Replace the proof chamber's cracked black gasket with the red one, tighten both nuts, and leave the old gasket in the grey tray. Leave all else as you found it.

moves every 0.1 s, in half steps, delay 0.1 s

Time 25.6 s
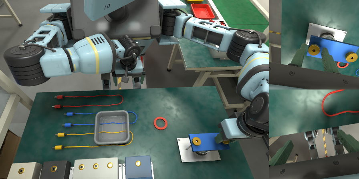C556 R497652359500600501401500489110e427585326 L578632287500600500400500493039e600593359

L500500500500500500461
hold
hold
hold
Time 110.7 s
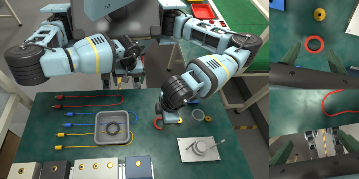C556 R497652359500600501401500489110e427585326 L533653312500600500507500400065e596595355

L498534499e498506495
L500528500e495502496
L500514500e498504499
L500504500e499504497
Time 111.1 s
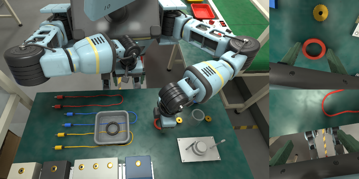C556 R497652359500600501401500489110e427585326 L532661312500600500507500400065e596597355

Le498502499
L499502502500500500497
L500498500
L500500500500500500497
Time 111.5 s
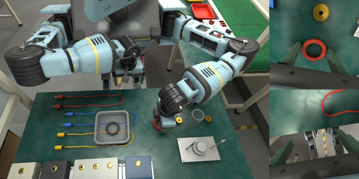C556 R497652359500600501401500489110e427585326 L532661312500600500507500400062e596598354

hold
L500500500500500500497
hold
hold
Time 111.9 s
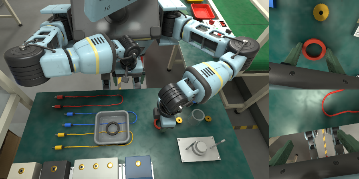C556 R497652359500600501401500489110e427585326 L532661312500600500507500400057e596598354

L500500500501500498497
hold
L500500500500500500500
hold
hold
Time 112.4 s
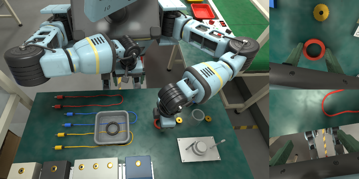C556 R497652359500600501401500489110e427585326 L532661312500600500507500400053e596598354

L500492500
L503478499
L511452490
L522434482
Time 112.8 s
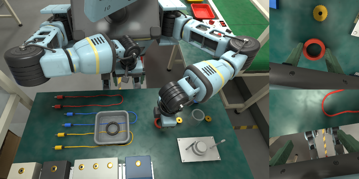C556 R497652359500600501401500489110e427585326 L533658312500600500507500400053e596597355

L535426472
L542424467e507468514
L544424463e503468512
L544428463e498472508
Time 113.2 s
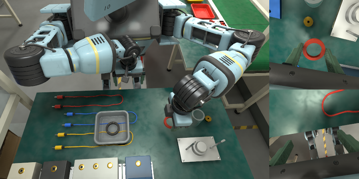C556 R497652359500600501401500489110e427585326 L541641306500600500507500400053e597592357

L549436461e496478505
L556440456e493480501
L562456449e492488498
L566472445e488494492
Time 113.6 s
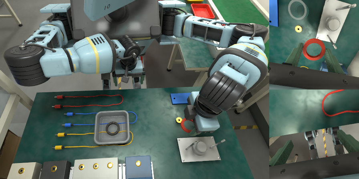C556 R497652359500600501401500489110e427585326 L552627297500600500507500400053e597586358

L568494446e491506491
L561518451e492510489
L537558469
L512588488
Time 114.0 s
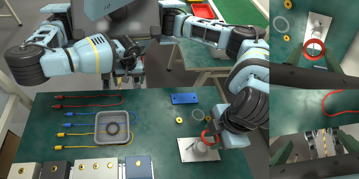C556 R497652359500600501401500489110e427585326 L566628286500600501507501400053e594587356

L503594499
L499576502
L499542502
hold
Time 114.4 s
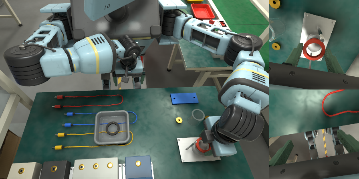C556 R497652359500600501401500489110e427584326 L566646286500600501507501400053e597595356

L500500500
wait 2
L501506498
L501512498
L501514498
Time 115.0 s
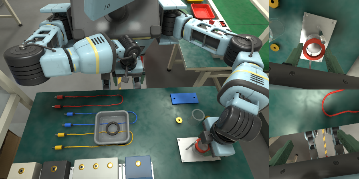C556 R497652359500600501401500489110e427584326 L566647286500600500507500400053e598596356

L500512500
hold
hold
hold
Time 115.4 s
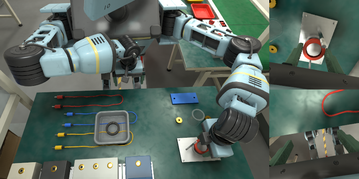C556 R497652359500600501401500489110e427584326 L567649286500600500507500400053e598598356

L498502499499500502506
hold
L500500500500500500500
hold
L500502500
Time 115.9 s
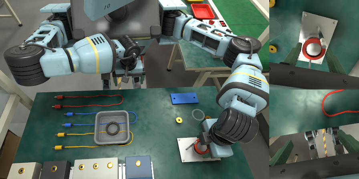C556 R497652359500600501401500489110e427584326 L566649286500600500507500400059e598598356

L500506500
L500510500
L500510500e502496501
L500510500
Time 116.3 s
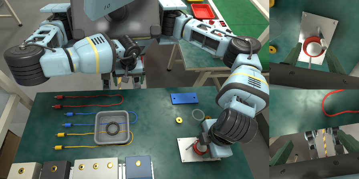C556 R497652359500600501401500489110e427584326 L566651286500600500507500400059e598598356

L500508500
L500494500500500500506
L500468500
L500446500500500500511
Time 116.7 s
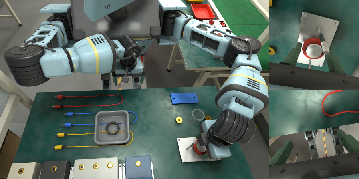C556 R497652359500600501401500489110e427585326 L566652286500600500507500400061e598598356

L500442500
L500456500
L500480500
hold
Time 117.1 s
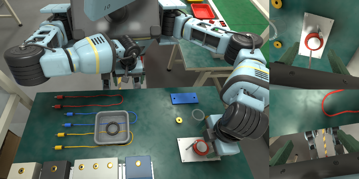C556 R496652359500600501401500489110e427585326 L566641286500600500507500400072e597594356

hold
hold
L500500522
L502498547e537494535
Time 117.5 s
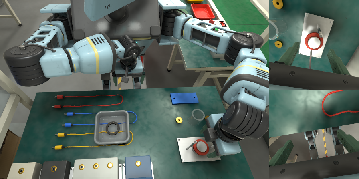C556 R496652359500600501401500489110e427585326 L566640286500600500507500400072e597594356

L505496569e549492550
L505496582
L506496587
L506496585500500500500
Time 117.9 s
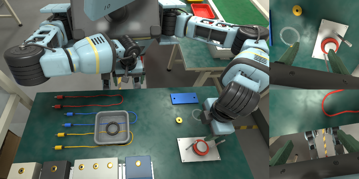C556 R497652359500600501401500489110e427585326 L567640302500600500507500400072e606593365

L505496573
L504498557e523498535
L501498531
hold
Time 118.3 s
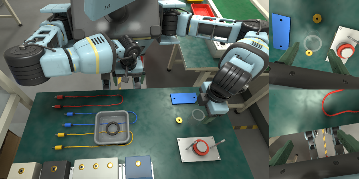C556 R497652359500600501401500489110e427585326 L568639316500600499507499400072e614594376

hold
hold
L500522500
L501542498
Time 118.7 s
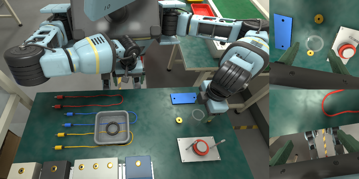C556 R496652359500600501401500489110e427585326 L568639316500600500507500400072e614593377

L501548498
L499540497
L500532500
L500526500
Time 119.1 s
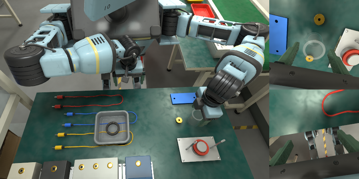C556 R497652359500600501401500489110e427585326 L567649316500600500507500400072e615597376

L500516500
L500506500
hold
L500500500500500500476
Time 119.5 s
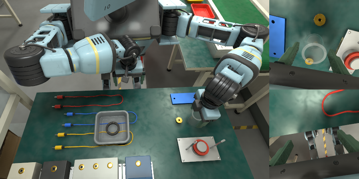C556 R497652359500600501401500489110e427585326 L568652316500600500507500400072e615599376

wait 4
L500500500500500500495
hold
hold
L500480500
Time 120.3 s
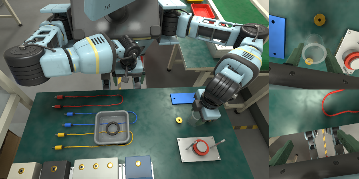C556 R497652359500600501401500489110e427585326 L568652316500600500507500400051e615599376

L499460497
L499448479e486474487
L496448456e472468469
L494454438
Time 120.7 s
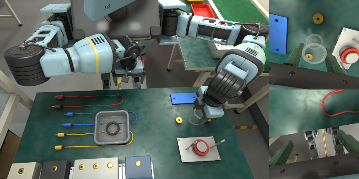C556 R497652359500600501401500489110e427585326 L568645314500600500507500400051e614596375

L494464424
L494472420
L492478419
L493494426
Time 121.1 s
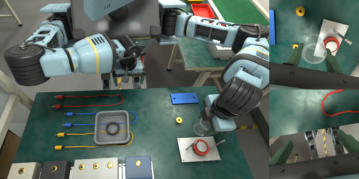C556 R497652359500600501401500489110e427584326 L567636299500600500507500400051e605592365

L494510438e455500459
L497518463e476502480
L500514487
L503508499
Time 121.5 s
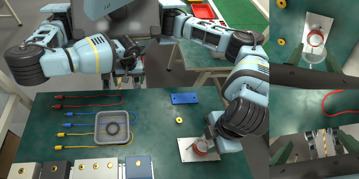C556 R496652359500600501401500489110e427584326 L565637286500600500507500400051e596591356

hold
hold
hold
L500502500
L500504500
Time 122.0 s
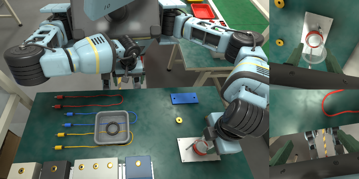C556 R497652359500600501401500489110e427584326 L566638286500600500507500400051e596592356

L500506500
L500508500
L500510500
L500510500
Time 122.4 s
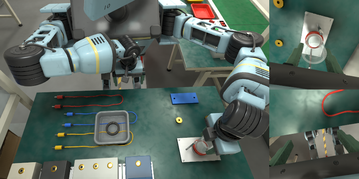C556 R497652359500600501401500489110e427584326 L566640286500600500507500400051e596593356

L499510502
L499510502
L500510500
L500510500
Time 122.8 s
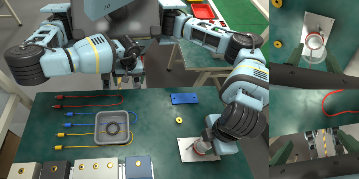C556 R497652359500600501401500489110e427584326 L566642286500600500507500400051e597594356

L500500500
hold
hold
hold
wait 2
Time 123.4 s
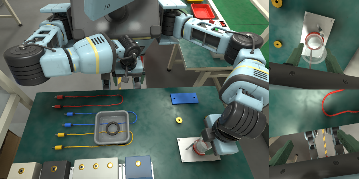C556 R497652359500600501401500489110e427584326 L566642286500600500507500400051e597594356

L500500500500500500521
hold
hold
hold
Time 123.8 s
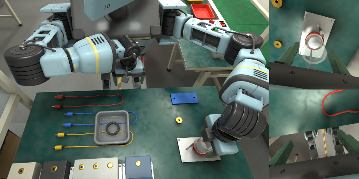C556 R497652359500600501401500489110e427584326 L566642286500600500507500400072e597594356

hold
L500488500
L500472500
L498460499
L499456502
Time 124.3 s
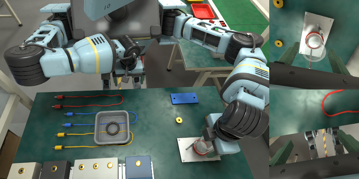C556 R497652359500600501401500489110e427584326 L566639286500600500507500400072e597593356

L500460524
L498472556
L497490585e553492552
L496506598e557500558
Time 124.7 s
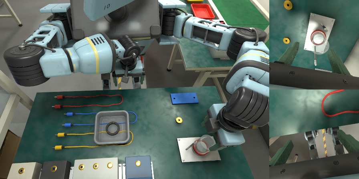C556 R496652359500600501401500489110e427584326 L565631292500600500507500400072e599590359

L497522600e553510556
L497530600e550518557
L496536598e544516556
L495542595
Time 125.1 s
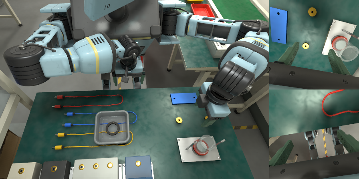C556 R497652359500600501401500489110e427584326 L564634313500600499507499400072e611591373

L495546595
L495546595
L495540586503500499500
L497534572
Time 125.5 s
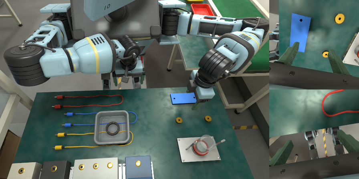C556 R497652359500600501401500489110e427585326 L562643333500600499507499400072e619597385

L497524547
L500510520
hold
hold
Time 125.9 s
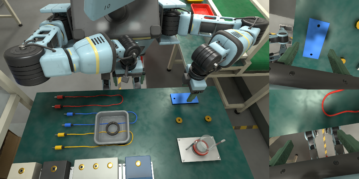C556 R497652359500600501401500489110e427585326 L562648344501600500507500400072e622600391

L500520500e503500504
L500540500
L501546498
L501540498
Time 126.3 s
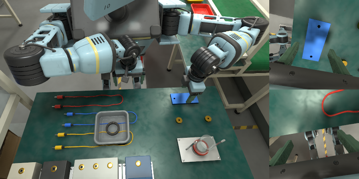C556 R497652359500600501401500489110e427584326 L562653344501600500507500400072e622600391

L500534500
L500526500
L500516500
hold
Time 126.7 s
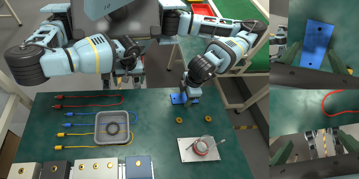C556 R497652359500600501401500489110e427585326 L562660343501600500507500400072e623603390

hold
L500498500499498502479
hold
L500500500500500500500
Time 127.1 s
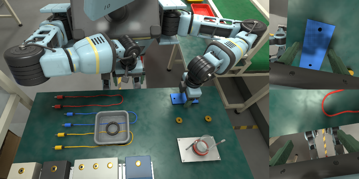C556 R496652359500600501401500489110e427584326 L562661343500600500508500400067e623603391

hold
L500500500500500500493
hold
L500500500500500500504
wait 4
L500486500
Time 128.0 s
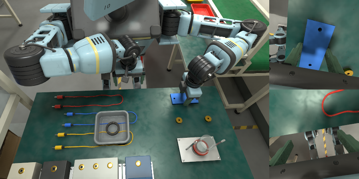C556 R497652359500600501401500489110e427584326 L562661343500600500508500400055e623604391

L500470496
L500448471
L502434444e482468467
L504432422e475464455
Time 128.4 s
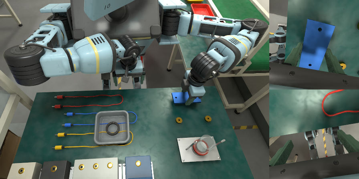C556 R497652359500600501401500489110e427585326 L562653339500600500508500400055e622602389

L504440411e468466447
L503444404
L503448404
L503446404
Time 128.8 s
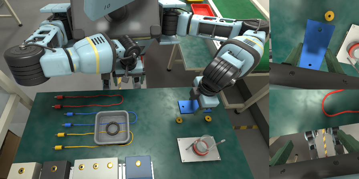C556 R497652359500600501401500489110e427584326 L563640320500600501508501400055e616594378

L505446405
L504446402e444470445
L503452404e438472444
L502472410498502499500e439484447
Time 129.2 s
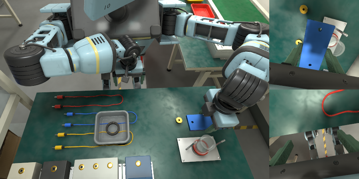C556 R497652359500600501401500489110e427584326 L565628299500600501508501400055e605589365

L504496422e446498455
L504510453e470504475
L503512484
L503506499
